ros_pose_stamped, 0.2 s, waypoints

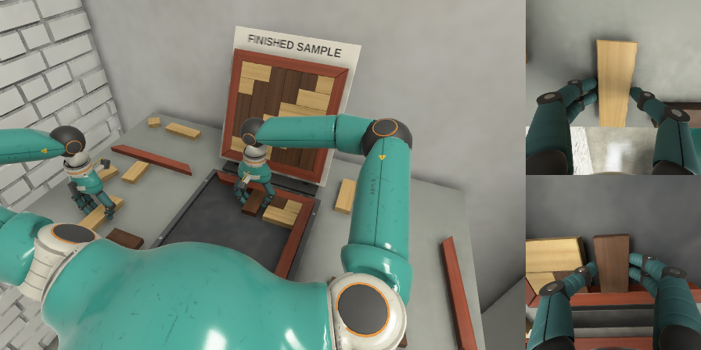R 473 6 27, -1 -1 -100, 18 98 -1, 41, tips 0 -30 145, 12 28 147, -12 28 147. L 341 417 19, -2 0 -100, -21 -98 1, 47, tips 0 33 145, 12 -31 147, -12 -32 147. Base. Camera -137 -122 680, 74 13 -66, 20 -98 3
right_pose: {position: {x: 0.4732, y: 0.0062, z: 0.0267}, orientation: {x: -0.090, y: -0.996, z: 0.005, w: 0.003}}
right_gripper: {position: 0.0407}
right_thumb: {thumb_x: 0.0000, thumb_y: -0.0296, thumb_z: 0.1452}
right_index: {index_x: 0.0115, index_y: 0.0282, index_z: 0.1467}
right_middle: {middle_x: -0.0115, middle_y: 0.0282, middle_z: 0.1468}
left_pose: {position: {x: 0.3408, y: 0.4171, z: 0.0193}, orientation: {x: 0.995, y: -0.104, z: -0.008, w: 0.003}}
left_gripper: {position: 0.0473}
left_thumb: {thumb_x: 0.0000, thumb_y: 0.0327, thumb_z: 0.1453}
left_index: {index_x: 0.0115, index_y: -0.0314, index_z: 0.1467}
left_middle: {middle_x: -0.0115, middle_y: -0.0318, middle_z: 0.1467}
base: {forward: 0.0000, left: 0.0000, turn_left: 0.000}

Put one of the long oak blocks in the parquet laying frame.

right_pose: {position: {x: 0.4735, y: 0.0073, z: 0.0317}, orientation: {x: -0.090, y: -0.994, z: 0.056, w: 0.006}}
right_gripper: {position: 0.0441}
right_thumb: {thumb_x: 0.0000, thumb_y: -0.0316, thumb_z: 0.1452}
right_index: {index_x: 0.0115, index_y: 0.0312, index_z: 0.1467}
right_middle: {middle_x: -0.0115, middle_y: 0.0312, middle_z: 0.1468}
left_gripper: {position: 0.0397}
left_thumb: {thumb_x: 0.0000, thumb_y: 0.0277, thumb_z: 0.1453}
left_index: {index_x: 0.0115, index_y: -0.0264, index_z: 0.1467}
left_middle: {middle_x: -0.0115, middle_y: -0.0268, middle_z: 0.1467}
base: {forward: 0.0001, left: 0.0000, turn_left: 0.000}
